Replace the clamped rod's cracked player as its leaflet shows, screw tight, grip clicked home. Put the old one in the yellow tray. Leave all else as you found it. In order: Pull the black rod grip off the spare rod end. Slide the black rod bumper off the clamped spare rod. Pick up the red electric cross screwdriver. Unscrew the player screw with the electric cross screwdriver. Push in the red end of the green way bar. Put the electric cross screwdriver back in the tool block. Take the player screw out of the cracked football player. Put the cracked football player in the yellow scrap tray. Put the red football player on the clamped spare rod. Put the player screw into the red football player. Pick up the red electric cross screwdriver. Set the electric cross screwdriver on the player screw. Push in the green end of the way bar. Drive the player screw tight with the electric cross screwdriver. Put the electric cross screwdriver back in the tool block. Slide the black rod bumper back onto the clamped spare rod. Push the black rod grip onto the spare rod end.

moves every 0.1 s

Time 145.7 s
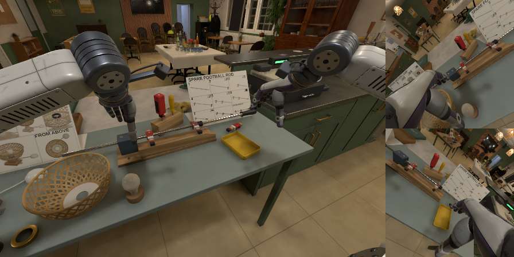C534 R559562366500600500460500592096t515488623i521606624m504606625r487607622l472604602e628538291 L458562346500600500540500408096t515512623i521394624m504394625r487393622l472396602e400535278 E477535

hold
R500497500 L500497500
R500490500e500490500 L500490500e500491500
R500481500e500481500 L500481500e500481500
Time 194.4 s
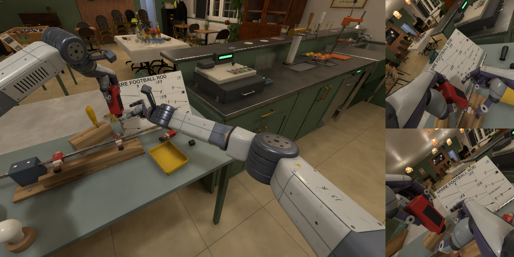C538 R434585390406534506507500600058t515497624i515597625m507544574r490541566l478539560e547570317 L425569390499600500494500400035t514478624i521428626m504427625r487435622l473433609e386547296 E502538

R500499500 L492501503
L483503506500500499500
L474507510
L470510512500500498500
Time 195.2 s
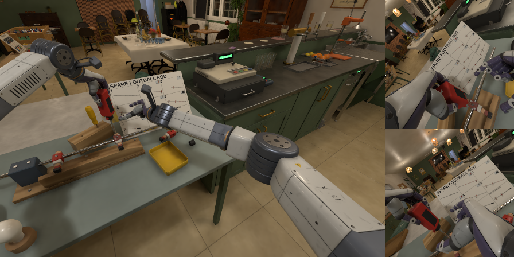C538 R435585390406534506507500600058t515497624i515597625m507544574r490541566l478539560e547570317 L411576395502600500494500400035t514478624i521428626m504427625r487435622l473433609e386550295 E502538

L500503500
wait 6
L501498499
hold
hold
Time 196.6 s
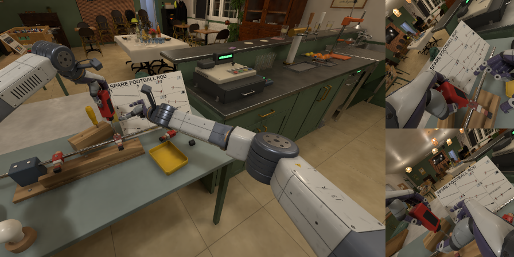C538 R434585390406534506507500600058t515497624i515597625m507544574r490541566l478539560e547570317 L411576395501600500494500400035t515478624i521428626m504427625r487436621l473433609e385551295 E502538

L500503500
L500505500499501500500
L500506500
L500506500
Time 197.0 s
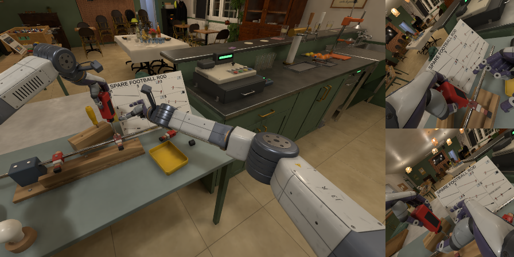C538 R434585390406534506507500600058t515497624i515597625m507544574r490541566l478539560e547570317 L411578396501600499494499400035t515478624i521428626m504427625r487436621l473433609e386552295 E502538

L500507499
L500508499
hold
L499508500
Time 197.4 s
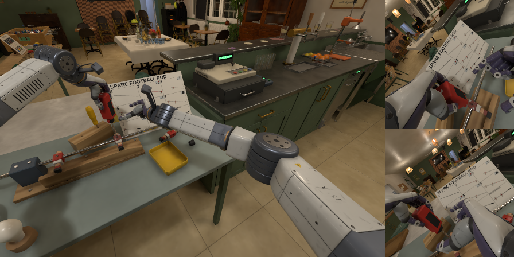C538 R434585390406534507507500600058t515497624i515597625m507544574r490541566l478539560e546570317 L411579396502600500493500400035t515478624i521428626m504427625r487436621l473433609e385552296 E502538

hold
L499509501
L499509500
hold
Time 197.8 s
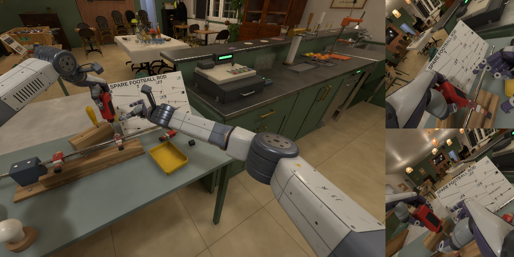C538 R434585390406534507507500600058t515497624i515597625m507544574r490541566l478539560e546570317 L411579396502600500493500400035t515478624i521428626m504427625r487436621l473433609e385552296 E502538

hold
hold
hold
L498509501
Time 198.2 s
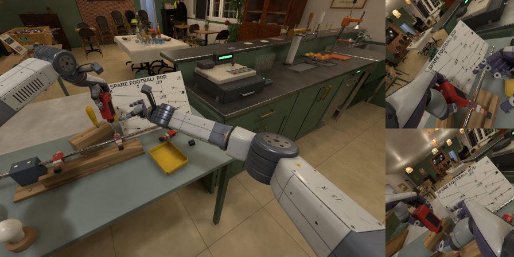C538 R434585390406534507507500600058t515497624i515597625m507544574r490541566l478539560e546570317 L411579396502600500493501400035t515478624i521428626m504427625r487436621l473433609e385552296 E502538

hold
hold
L499509500
hold
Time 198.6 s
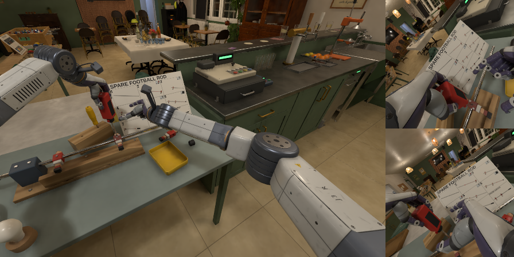C538 R434585390406534507507500600058t515497624i515597625m507544574r490541566l478539560e546570317 L411579396502600500493500400035t515478624i521428626m504427625r487436621l473433609e385552296 E502538

hold
hold
L498509501
hold
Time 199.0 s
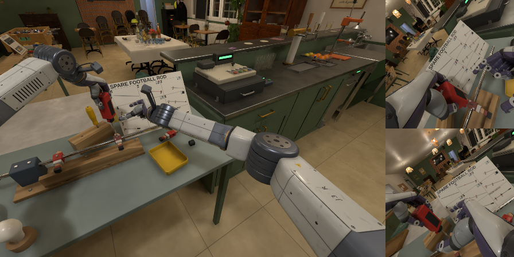C538 R434585390406534507507500600058t515497624i515597625m507544574r490541566l478539560e546570317 L410579396502600500493501400035t515478624i521428626m504427625r487436621l473433609e385552296 E502538

hold
hold
hold
Lt504461485i499527491r500499500
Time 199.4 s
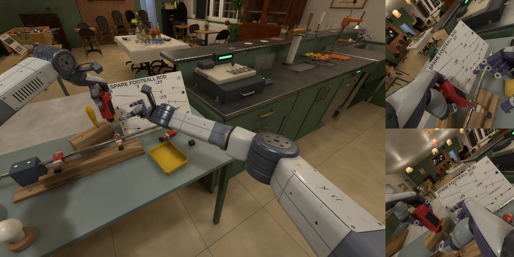C538 R434585390406534507507500600058t515497624i515597625m507544574r490541566l478539560e546570317 L410578396502600500493501400035t515478624i521428626m504427625r487436621l473433609e385552296 E502538

L499509501
hold
hold
hold
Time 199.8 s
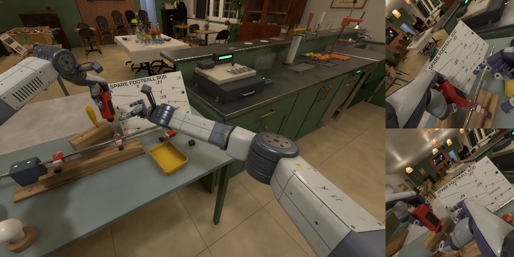C538 R434585390406534507507500600058t515497624i515597625m507544574r490541566l478539560e546570317 L410578396502600500493500400035t515478624i521428626m504427625r487436621l473433609e385552296 E502538

hold
hold
L499509500
hold
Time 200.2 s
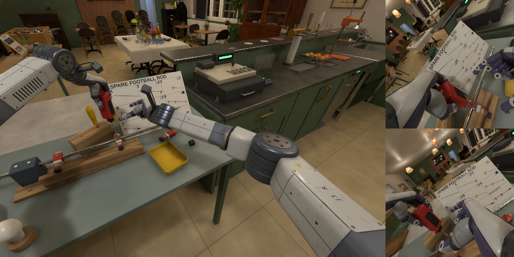C538 R434585390406534507507500600058t515497624i515597625m507544574r490541566l478539560e546570317 L411578396502600500493500400035t515478624i521428626m504427625r487436621l473433609e385552296 E502538

hold
hold
hold
hold
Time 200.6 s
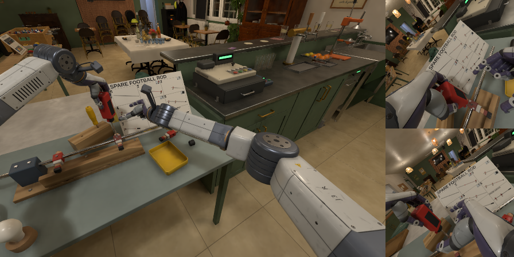C538 R434585390406534507507500600058t515497624i515597625m507544574r490541566l478539560e546570317 L411578396502600500493500400035t515478624i521428626m504427625r487436621l473433609e385552296 E502538

hold
hold
hold
hold
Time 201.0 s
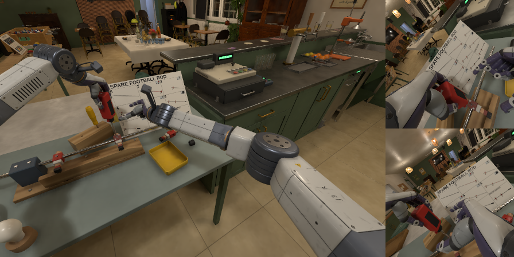C538 R434585390406534507507500600058t515497624i515597625m507544574r490541566l478539560e546570317 L411578396502600500493500400035t515478624i521428626m504427625r487436621l473433609e385552296 E502538

hold
hold
hold
hold
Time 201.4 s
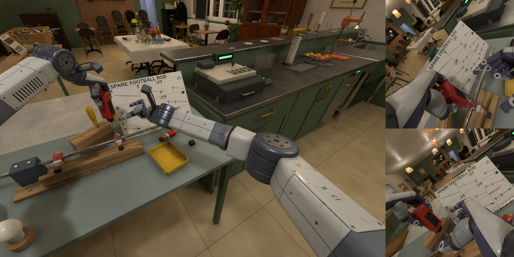C538 R434585390406534507507500600058t515497624i515597625m507544574r490541566l478539560e546570317 L411578396502600500493500400035t515478624i521428626m504427625r487436621l473433609e385552296 E502538

hold
hold
hold
hold
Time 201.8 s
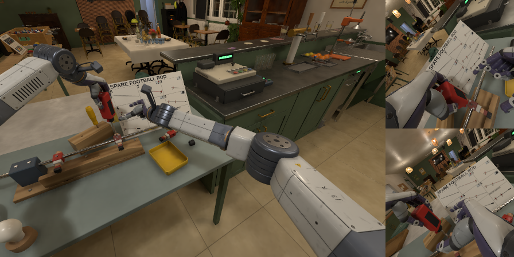C538 R434585390406534507507500600058t515497624i515597625m507544574r490541566l478539560e546570317 L411578396502600500493500400035t515478624i521428626m504427625r487436621l473433609e385552296 E502538

hold
hold
hold
hold
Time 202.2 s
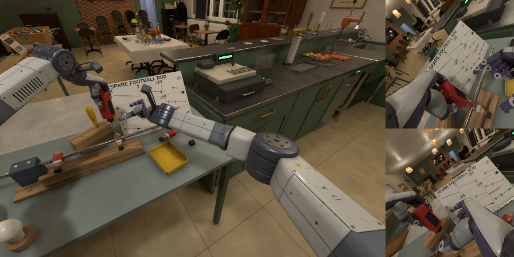C538 R434585390406534507507500600058t515497624i515597625m507544574r490541566l478539560e546570317 L411578396502600500493500400035t515478624i521428626m504427625r487436621l473433609e385552296 E502538

hold
hold
hold
hold
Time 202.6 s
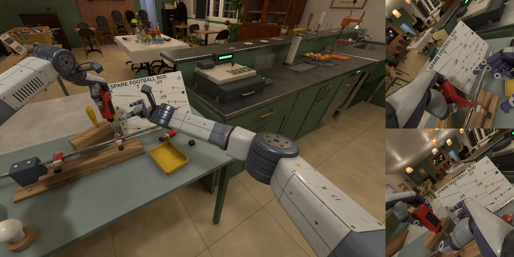C538 R434585390406534507507500600058t515497624i515597625m507544574r490541566l478539560e546570317 L411578396502600500493500400035t515478624i521428626m504427625r487436621l473433609e385552296 E502538

hold
hold
hold
hold
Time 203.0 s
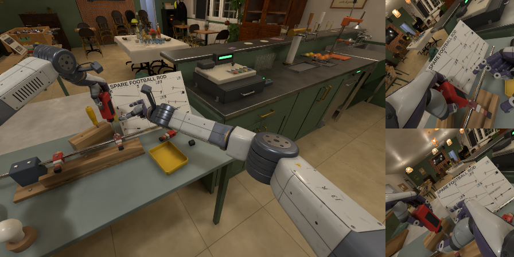C538 R434585390406534507507500600058t515497624i515597625m507544574r490541566l478539560e546570317 L411578396502600500493500400035t515478624i521428626m504427625r487436621l473433609e385552296 E502538

hold
hold
hold
hold
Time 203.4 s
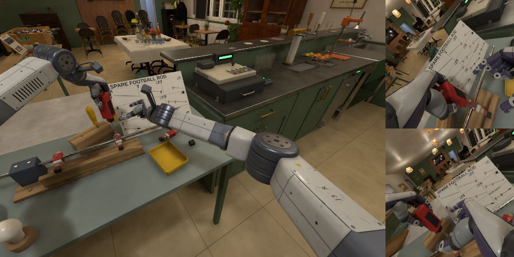C538 R434585390406534507507500600058t515497624i515597625m507544574r490541566l478539560e546570317 L411578396502600500493500400035t515478624i521428626m504427625r487436621l473433609e385552296 E502538

hold
hold
hold
hold
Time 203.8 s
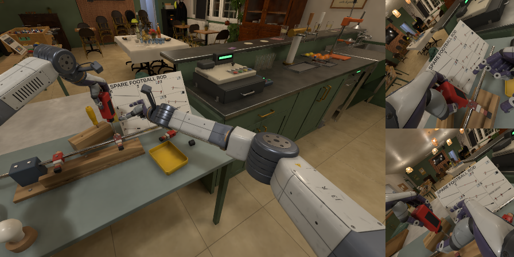C538 R434585390406534507507500600058t515497624i515597625m507544574r490541566l478539560e546570317 L411578396502600500493500400035t515478624i521428626m504427625r487436621l473433609e385552296 E502538

hold
hold
hold
hold
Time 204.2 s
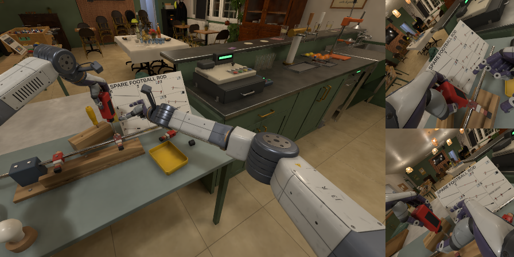C538 R434585390406534507507500600058t515497624i515597625m507544574r490541566l478539560e546570317 L411578396502600500493500400035t515478624i521428626m504427625r487436621l473433609e385552296 E502538

hold
hold
hold
hold
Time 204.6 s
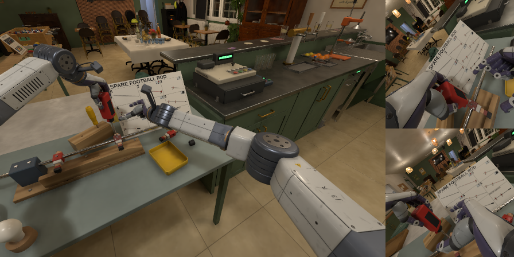C538 R434585390406534507507500600058t515497624i515597625m507544574r490541566l478539560e546570317 L411578396502600500493500400035t515478624i521428626m504427625r487436621l473433609e385552296 E502538

hold
hold
hold
hold
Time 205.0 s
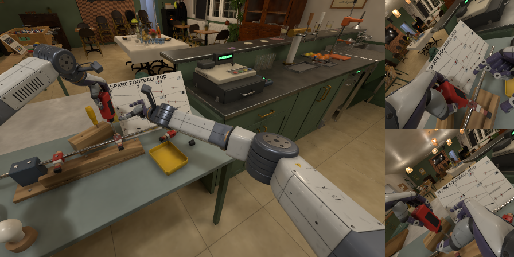C538 R434585390406534507507500600058t515497624i515597625m507544574r490541566l478539560e546570317 L411578396502600500493500400035t515478624i521428626m504427625r487436621l473433609e385552296 E502538

hold
hold
hold
hold
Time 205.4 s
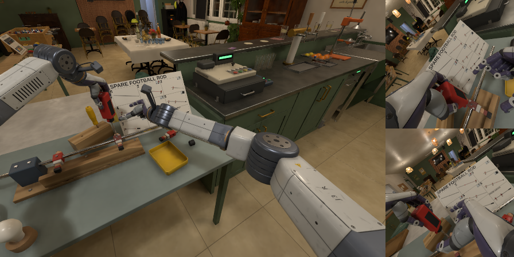C538 R434585390406534507507500600058t515497624i515597625m507544574r490541566l478539560e546570317 L411578396502600500493500400035t515478624i521428626m504427625r487436621l473433609e385552296 E502538

hold
hold
hold
hold
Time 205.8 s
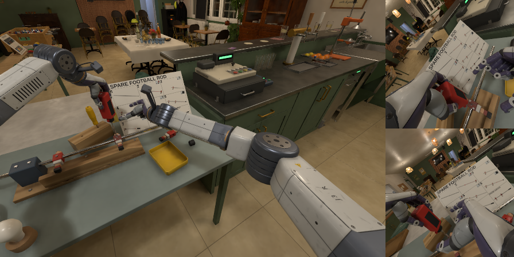C538 R434585390406534507507500600058t515497624i515597625m507544574r490541566l478539560e546570317 L411578396502600500493500400035t515478624i521428626m504427625r487436621l473433609e385552296 E502538

hold
hold
hold
hold
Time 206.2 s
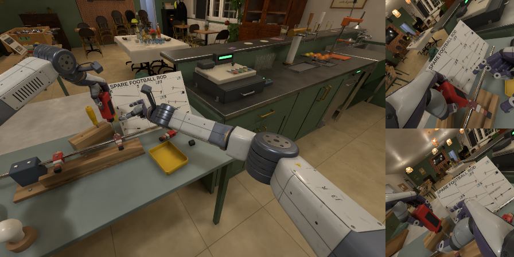C538 R434585390406534507507500600058t515497624i515597625m507544574r490541566l478539560e546570317 L411578396502600500493500400035t515478624i521428626m504427625r487436621l473433609e385552296 E502538

hold
hold
hold
hold
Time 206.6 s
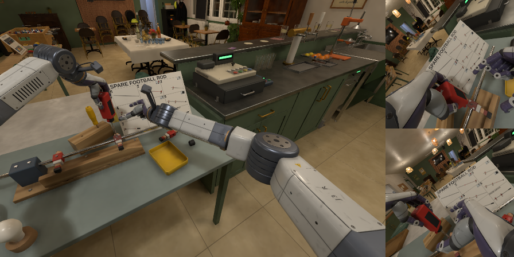C538 R434585390406534507507500600058t515497624i515597625m507544574r490541566l478539560e546570317 L411578396502600500493500400035t515478624i521428626m504427625r487436621l473433609e385552296 E502538

Lm501516495r501499501
hold
hold
hold
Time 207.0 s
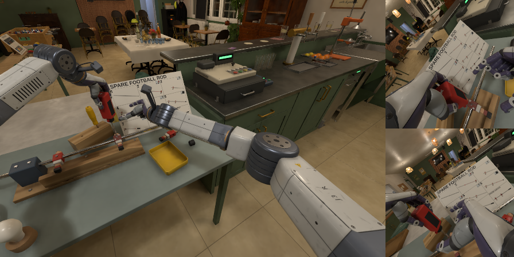C538 R434585390406534507507500600058t515497624i515597625m507544574r490541566l478539560e546570317 L411578396502600500493500400035t515478624i521428626m505427625r488435622l473433609e385552296 E502538

hold
hold
hold
hold
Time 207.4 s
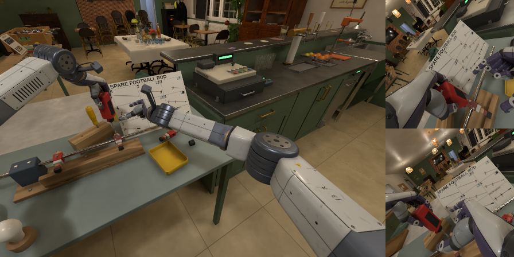C538 R434585390406534507507500600058t515497624i515597625m507544574r490541566l478539560e546570317 L411578396502600500493500400035t515478624i521428626m505427625r488435622l473433609e385552296 E502538

hold
hold
hold
hold
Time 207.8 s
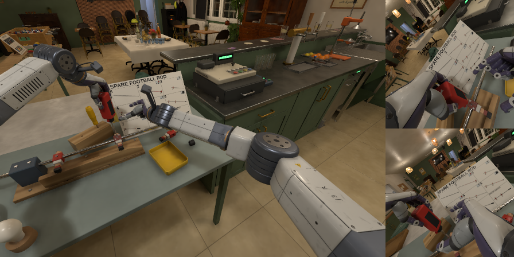C538 R434585390406534507507500600058t515497624i515597625m507544574r490541566l478539560e546570317 L411578396502600500493500400035t515478624i521428626m505427625r488435622l473433609e385552296 E502538

hold
hold
hold
hold
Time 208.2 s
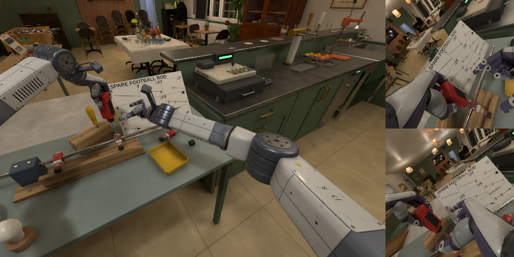C538 R434585390406534507507500600058t515497624i515597625m507544574r490541566l478539560e546570317 L411578396502600500493500400035t515478624i521428626m505427625r488435622l473433609e385552296 E502538

hold
hold
hold
hold
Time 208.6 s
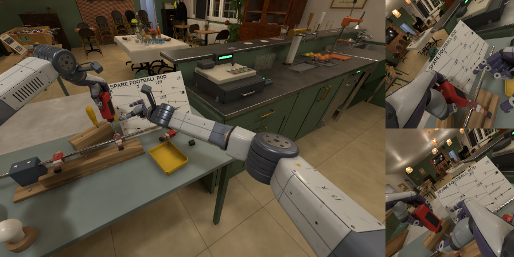C538 R434585390406534507507500600058t515497624i515597625m507544574r490541566l478539560e546570317 L411578396502600500493500400035t515478624i521428626m505427625r488435622l473433609e385552296 E502538

hold
hold
hold
hold
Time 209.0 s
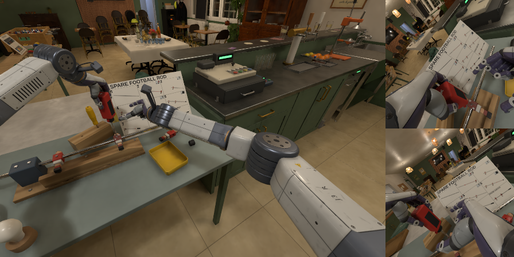C538 R434585390406534507507500600058t515497624i515597625m507544574r490541566l478539560e546570317 L411578396502600500493500400035t515478624i521428626m505427625r488435622l473433609e385552296 E502538

hold
hold
hold
hold
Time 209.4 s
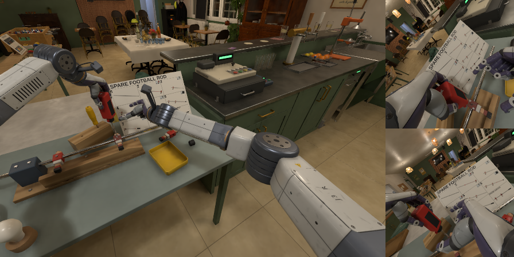C538 R434585390406534507507500600058t515497624i515597625m507544574r490541566l478539560e546570317 L411578396502600500493500400035t515478624i521428626m505427625r488435622l473433609e385552296 E502538

hold
hold
hold
hold
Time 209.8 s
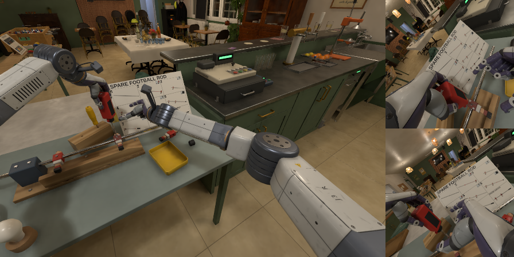C538 R434585390406534507507500600058t515497624i515597625m507544574r490541566l478539560e546570317 L411578396502600500493500400035t515478624i521428626m505427625r488435622l473433609e385552296 E502538

Lt505461485
hold
hold
hold
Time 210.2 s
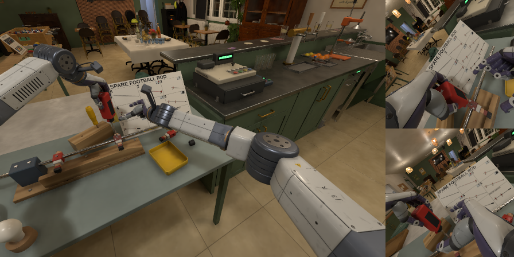C538 R434585390406534507507500600058t515497624i515597625m507544574r490541566l478539560e546570317 L411578396502600500493500400035t515478624i521428626m505427625r488436622l473433609e385552296 E502538

hold
hold
hold
hold
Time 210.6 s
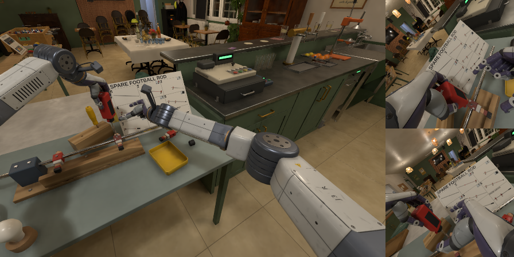C538 R434585390406534507507500600058t515497624i515597625m507544574r490541566l478539560e546570317 L411578396502600500493500400035t515478624i521428626m505427625r488436622l473433609e385552296 E502538

hold
hold
hold
hold
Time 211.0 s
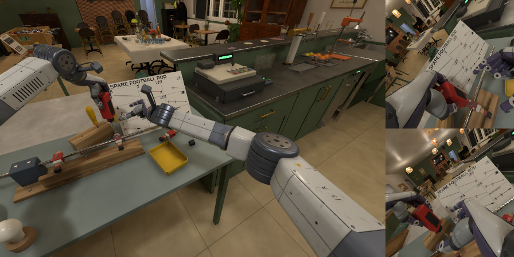C538 R434585390406534507507500600058t515497624i515597625m507544574r490541566l478539560e546570317 L411578396502600500493500400035t515478624i521428626m505427625r488436622l473433609e385552296 E502538

hold
hold
hold
hold
